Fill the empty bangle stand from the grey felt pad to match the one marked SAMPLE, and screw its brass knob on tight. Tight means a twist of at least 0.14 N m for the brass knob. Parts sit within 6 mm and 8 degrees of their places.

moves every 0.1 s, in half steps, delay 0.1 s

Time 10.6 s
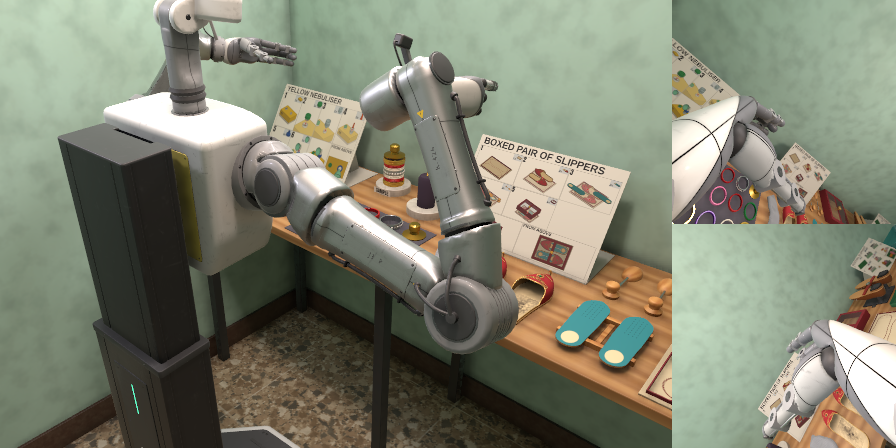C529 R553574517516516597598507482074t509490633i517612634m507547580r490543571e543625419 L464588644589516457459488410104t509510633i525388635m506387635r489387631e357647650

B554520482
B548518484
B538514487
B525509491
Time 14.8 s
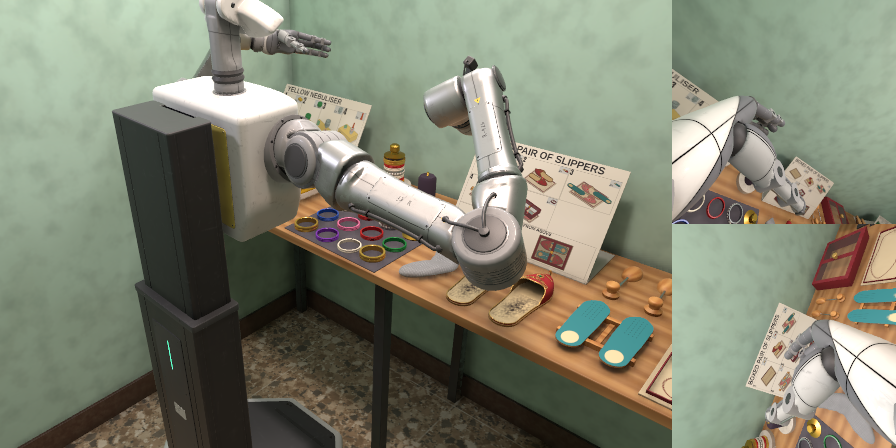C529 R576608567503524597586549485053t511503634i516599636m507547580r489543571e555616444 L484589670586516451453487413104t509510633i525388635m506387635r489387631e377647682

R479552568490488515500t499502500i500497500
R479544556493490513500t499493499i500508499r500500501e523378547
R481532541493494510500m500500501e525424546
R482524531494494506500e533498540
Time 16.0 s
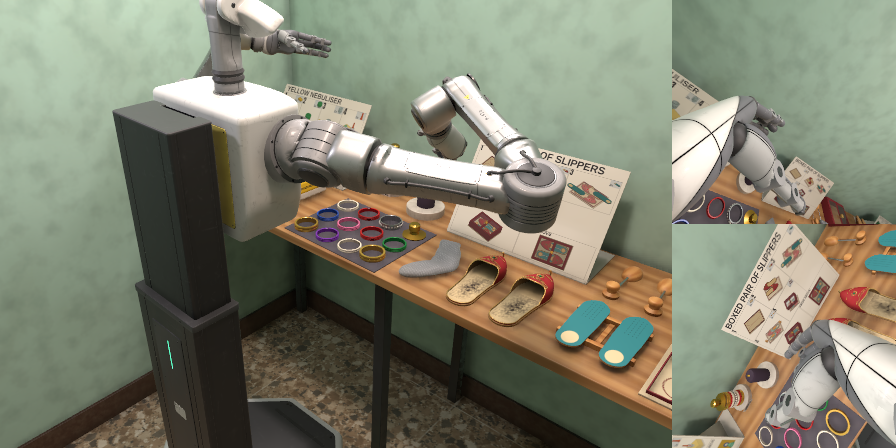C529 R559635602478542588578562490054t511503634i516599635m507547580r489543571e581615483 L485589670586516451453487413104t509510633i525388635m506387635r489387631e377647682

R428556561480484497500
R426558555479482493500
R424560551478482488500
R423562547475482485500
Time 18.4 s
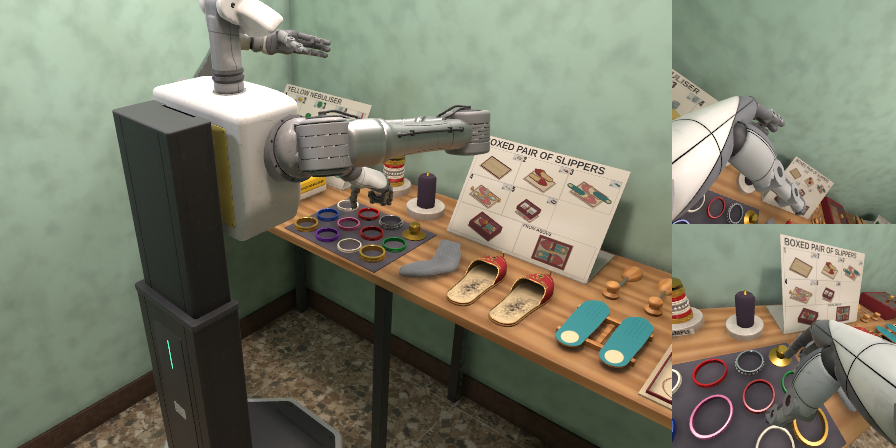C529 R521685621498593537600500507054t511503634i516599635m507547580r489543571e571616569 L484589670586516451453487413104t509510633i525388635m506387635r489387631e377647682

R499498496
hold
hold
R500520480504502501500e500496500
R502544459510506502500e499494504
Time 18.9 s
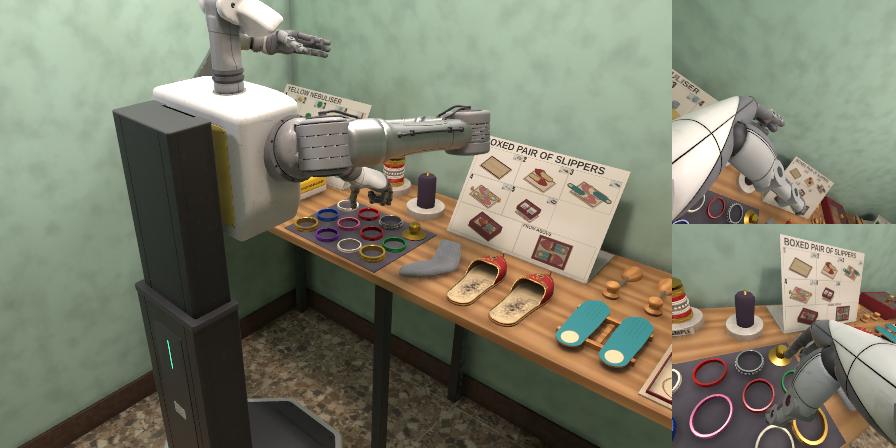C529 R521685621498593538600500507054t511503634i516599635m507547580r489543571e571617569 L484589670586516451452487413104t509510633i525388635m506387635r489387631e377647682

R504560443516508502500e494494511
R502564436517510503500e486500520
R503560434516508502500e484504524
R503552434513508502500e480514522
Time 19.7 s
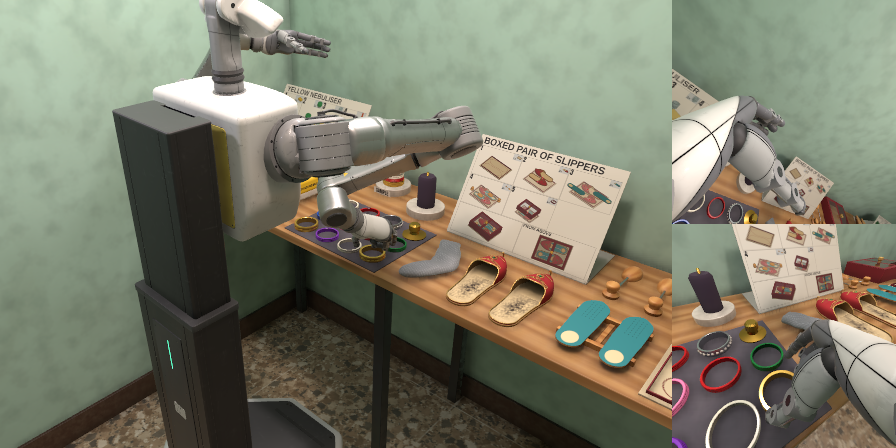C529 R522705599499583555600503497054t511503634i516599635m507547580r489543571e566619575 L484589670586516451452487413104t509510633i525388635m506387635r489387631e377647682

R500500497
hold
hold
R497506497e493502507
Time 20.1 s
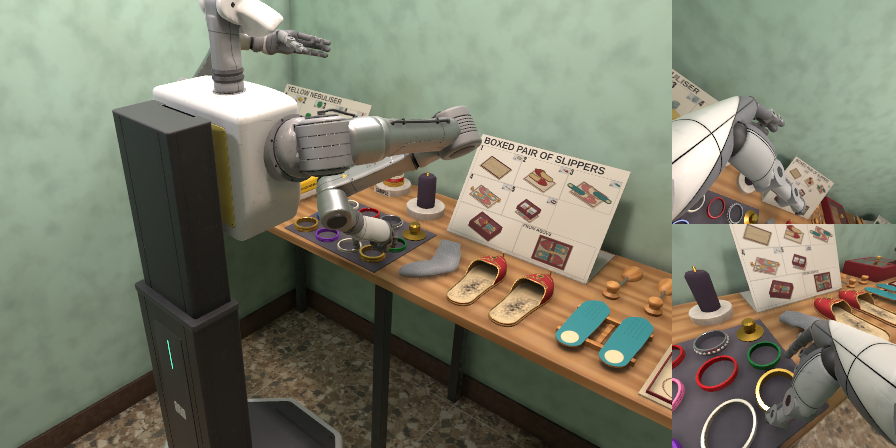C529 R522706599500584554600503496054t511503634i516599635m507547580r489543571e565620576 L484589670586516451452487413104t509510633i525388635m506387635r489387631e377647681

R492516497e484510515
R492522497e481508521
R496522496e483504520
R499518499e486500517
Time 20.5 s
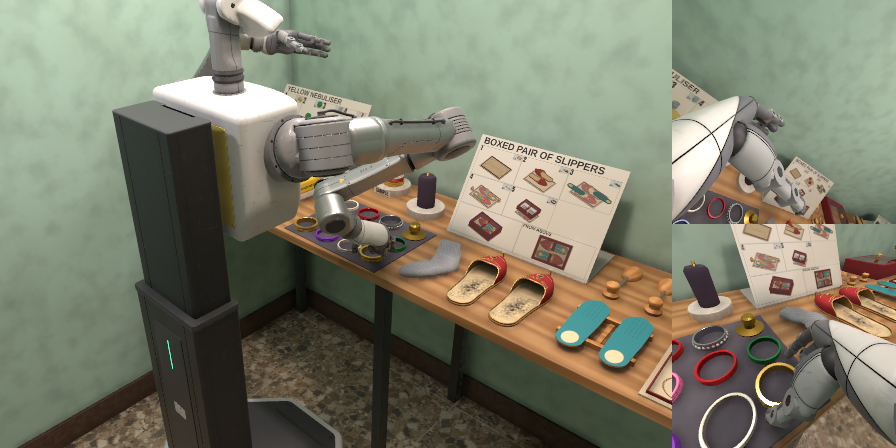C529 R521709599500584555600503496054t511503634i516599635m507547580r489543571e563621579 L484589670586516451452487413104t509510633i525388635m506387635r489387631e377647682

R500512497e484498515
R500506497
hold
hold
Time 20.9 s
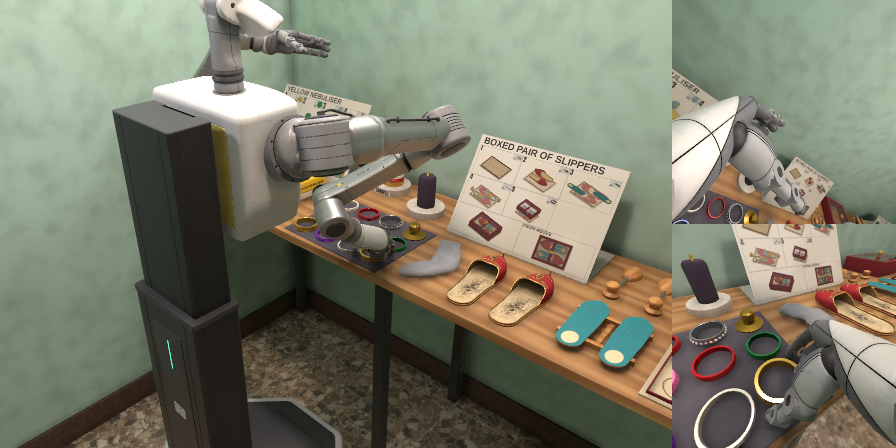C529 R521712599500584554600503496054t511503634i516599635m507547580r489543571e560621582 L484589670586516451453487413104t509510633i525388635m506387635r489387631e377647682

R500498497
Rt501502500i500498500
Rt501505500i500494500
Rt501505500
Rt501505500i500494500
Rt501505500i500495500
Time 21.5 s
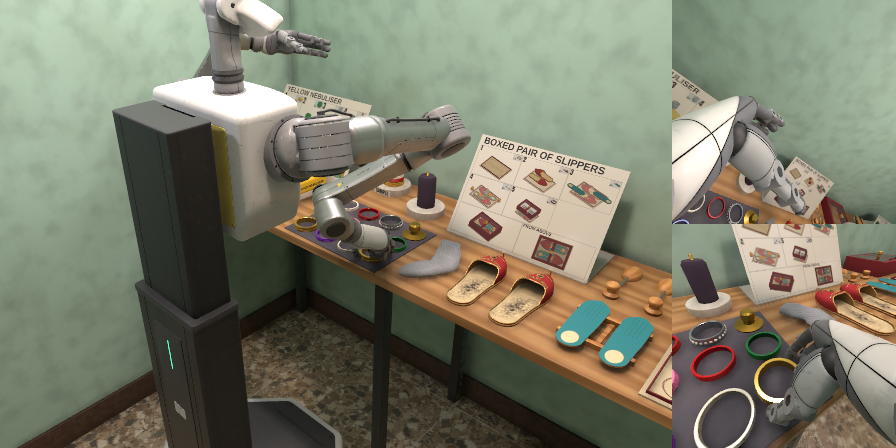C529 R521712599500584554600503496047t511507634i516594635m507547580r489543571e560621582 L484589670586516451452487413104t509510633i525388635m506387635r489387631e377647682

Rt500500501i500499500
Rt500504500i500496500m500500499
Rt500509500i500491500m500500497r500500497
R500494500t501513499i501488500
R504472504t500512500i501488500m500500497r500500497e488458520
R508448511500502500500t500512500i501488500m500500497r500500497e490428524
R519432526500504500500t500512500m500500497r500500497e501412507
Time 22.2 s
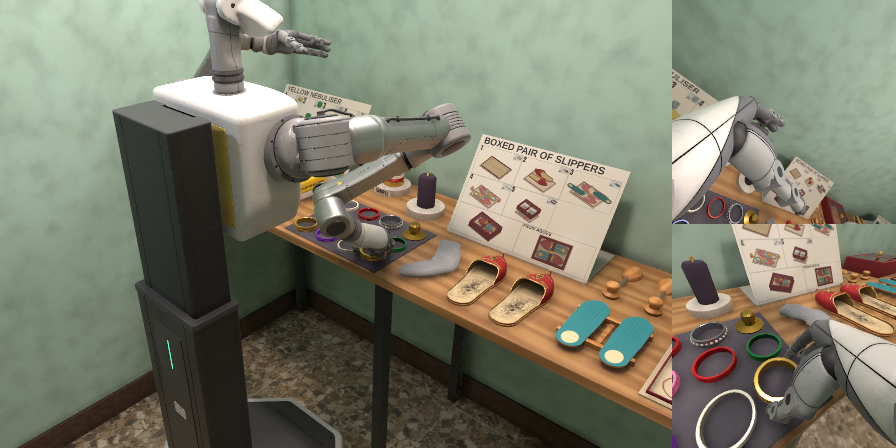C529 R522710599500584555600503496044t512509634i517592635m507547577r489543568e560618583 L484589670586516451453487413104t509510633i525388635m506387635r489387631e377647682

R532430544500504500500t500512499m500500497r500500497e516404490
R547438560500504500500t500512499m500500497r500501497
R555448574500504500500t500512499m500500497r500501497
R558454580500504500500t500512499m500500497r500501497
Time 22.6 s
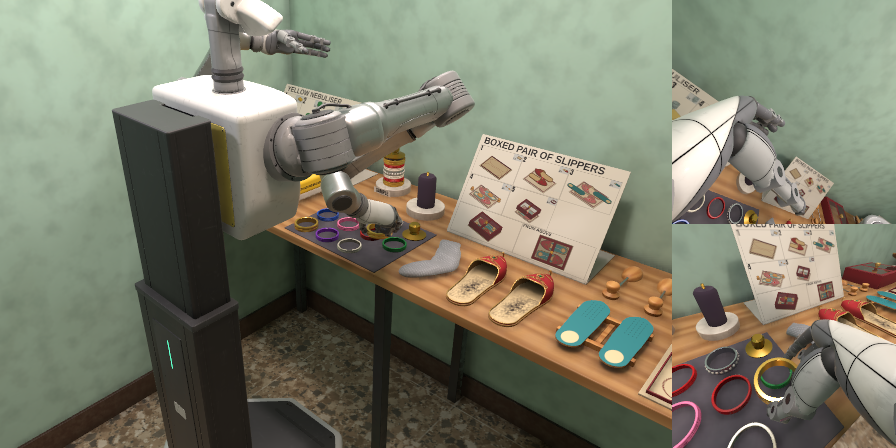C529 R527697608502584554600502493044t512509634i517592636m507547574r489544565e561599583 L484589670586516451452487413104t509510633i525388635m506387635r489387631e377647681

R559456582500504500500t500512499m500500497r500501497
R558456580501504501500t500512499m500500497
R559454582501504501500t500512500m500501497r500501499
R559454579t500511500r500502499e499458484
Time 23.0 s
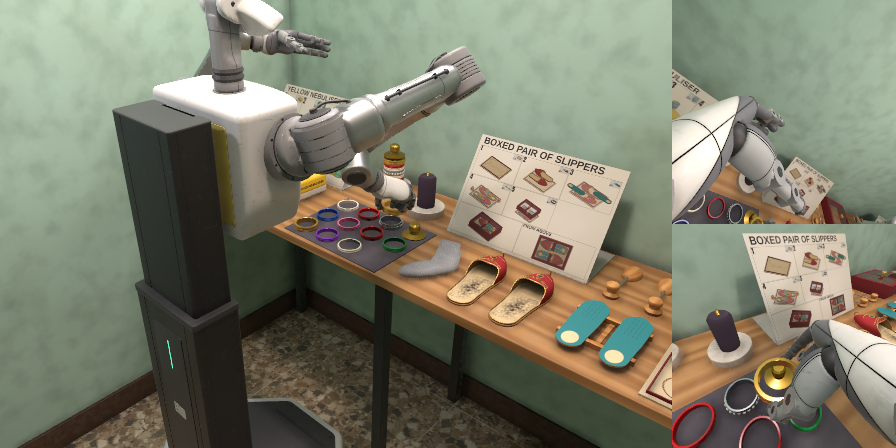C529 R539688626503584554599503490044t512509634i517592636m507548570r489545561e564586577 L484589670586516451453487413104t509510633i525388635m506387635r489387631e377647681

R561456580501504499500t500511500e500472489
R561460580501504499500t500512499e506492489
R562466582500504500500t500512499e504500493
R564478583501504501500t500512499e499508504
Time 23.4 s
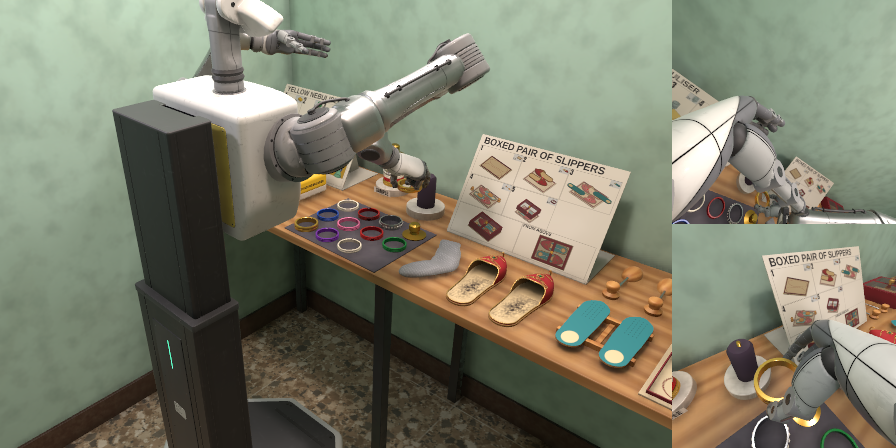C529 R552680643505584554599502487045t512509634i517592636m507549568r489547560e565579574 L484589670586516451453487413104t509510633i525388635m506387635r489387631e377647681

R561486583503504500500t500512499
R553494572t500512500
R540498556501502499500t500512500
R524500530t500512500
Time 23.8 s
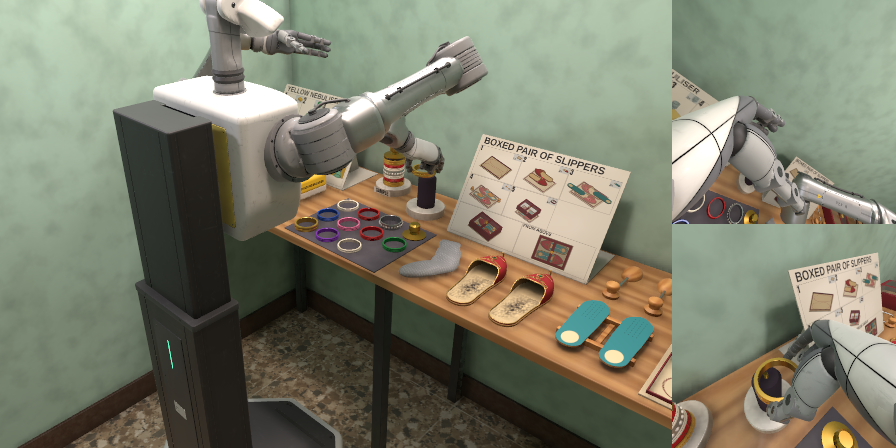C529 R564677661506584554599503485045t512509634i517592636m507549568r489547560e564582576 L484589670586516451453487413104t509510633i525388635m506387635r489387631e377647682

Rt500512499
Rt500512499
R500500494t500512499
R500502497t500512499
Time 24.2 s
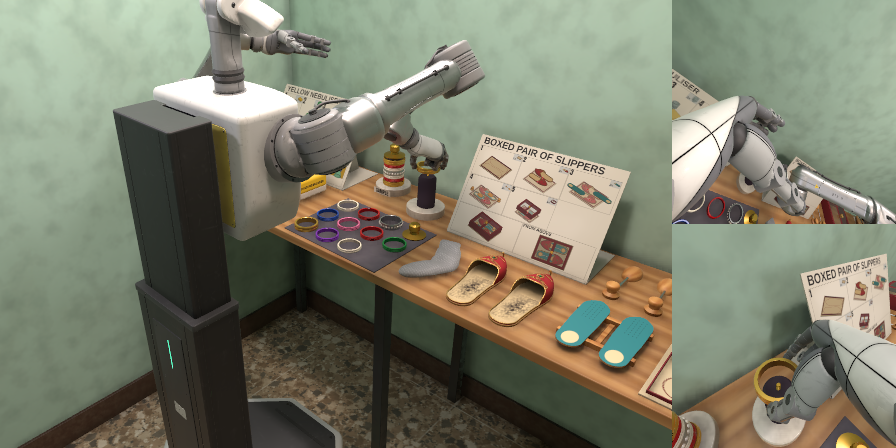C529 R567677665507584554599502484045t512509634i517592636m507549568r489547560e563583578 L484589670586516451453487413104t509510633i525388635m506387635r489387631e377647682

R499514499t500512500
R497528497t500512500
R497542497t500512500
R500548497t500512499
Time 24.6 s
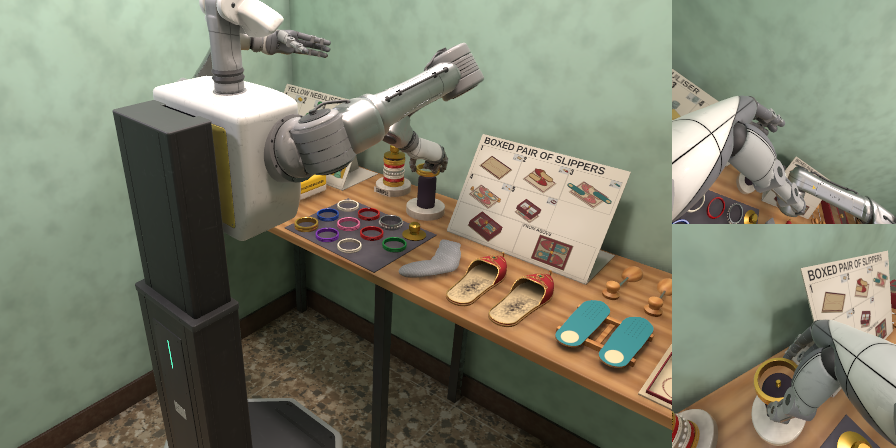C529 R567680665507584554599502484045t512509634i517592636m507549568r489547560e563586579 L484589670586516451453487413104t509510633i525388635m506387635r489387631e377647682

R499562496t500512499
R499570496t500512499
R499576496t500512499
R500574497t500512500
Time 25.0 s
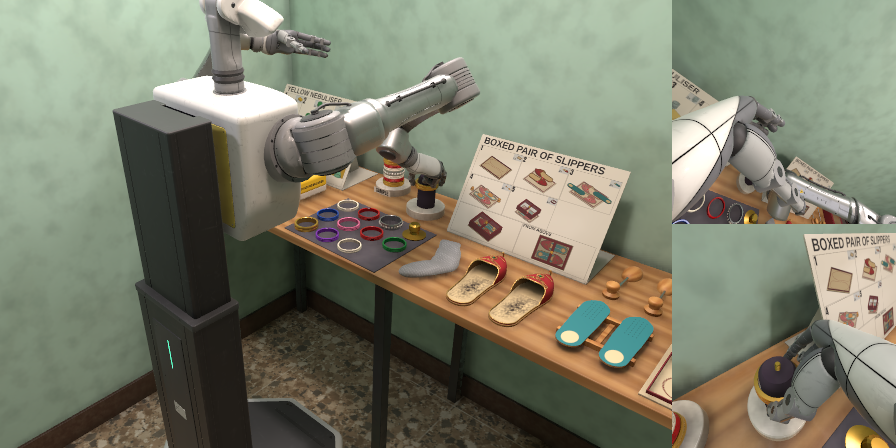C529 R566692665507584554599503484045t512509634i517592636m507549568r489547560e562595581 L484589670586516451453487413104t509510633i525388635m506387635r489387631e377647682

R500560497t500512500
R500542497t500512500
R500520497t500512499
R499508496t500512499
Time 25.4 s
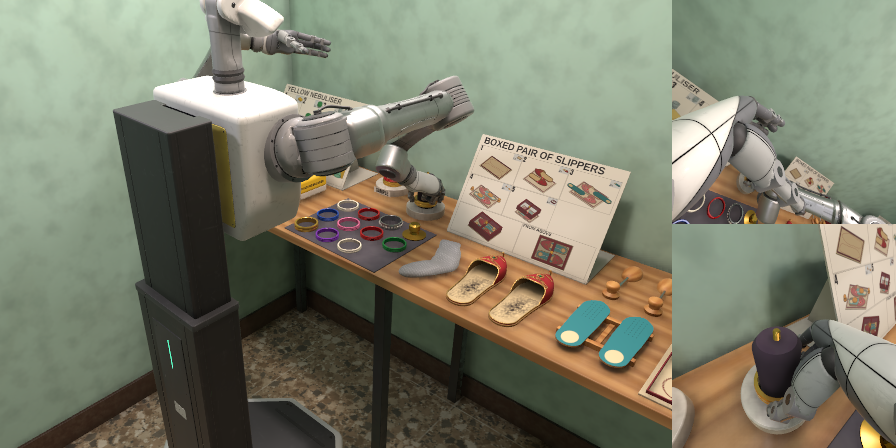C529 R566704665506584554599503484045t512509634i517592636m507549568r489547560e561605584 L484589670586516451453487413104t509510633i525388635m506387635r489387631e377647682

Rt500512499
Rt500512499
Rt500509500i501491500
R499496496t500503500i500497500
R499496493t500499500i500501500
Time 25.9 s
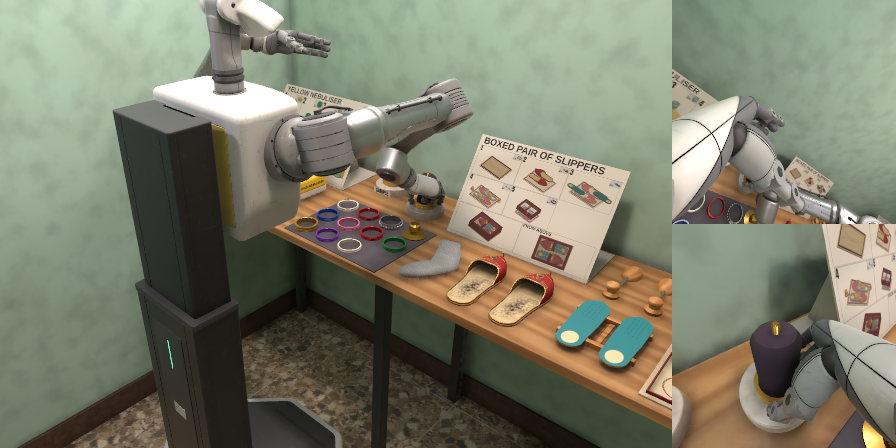C529 R566707665507584554599502484045t512509634i517592636m507549568r489547560e560606584 L484589670586516451453487413104t509510633i525388635m506387635r489387631e377647682

R499496490
R497496483t500499500i500501500
R495488469t500499500i500501500
R491478450t500497500i500503500e514472483 Le503500500
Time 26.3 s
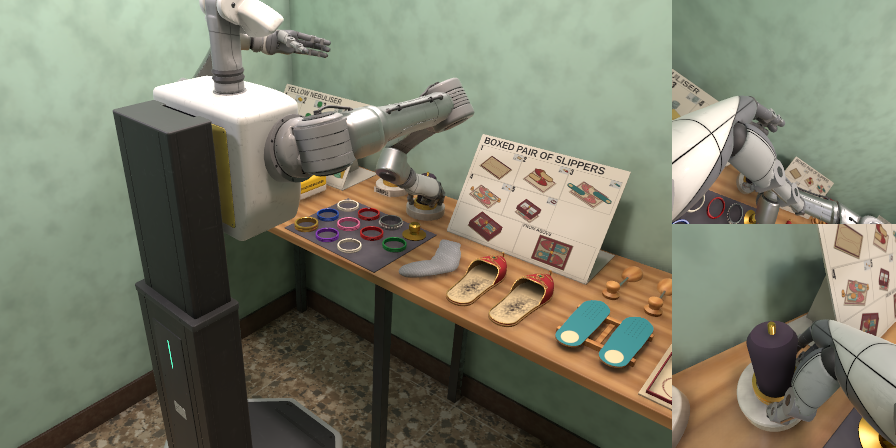C529 R566706664507584554599502484047t512508634i517593636m507549568r489547560e561605583 L484589670586516451452487413104t509510633i525388635m506387635r489387631e377647682

R484470432t500496500i500505500m500499505r500498505e520462475
R473468420m500499506r500497507e520458472
R452476424499498501500m500500506r500498508
R430484437497494500500m500500507r500499506
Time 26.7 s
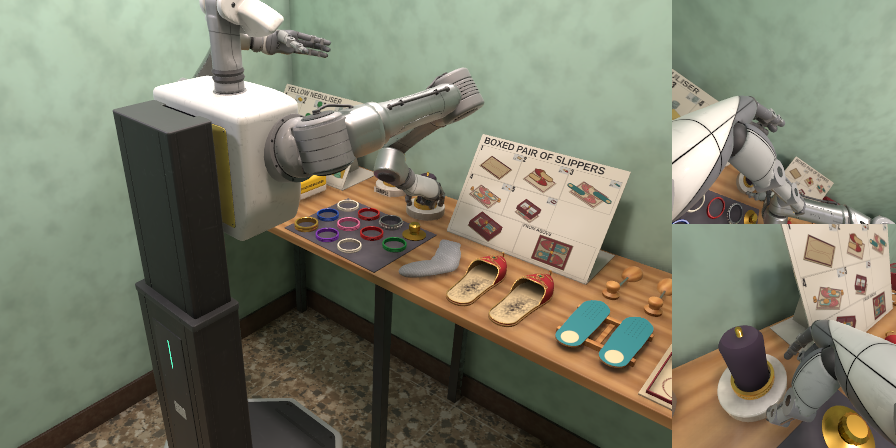C529 R564702653507584555599502484051t511505634i517597636m507548570r489546563e565597578 L484589670586516451452487413104t509510633i525388635m506387635r489387631e377647682

R415494446497494500500m500500506r500499504
R407498450500492500500m500499505
R406502452500492500500r500500501
R407506453500492500500r500500501
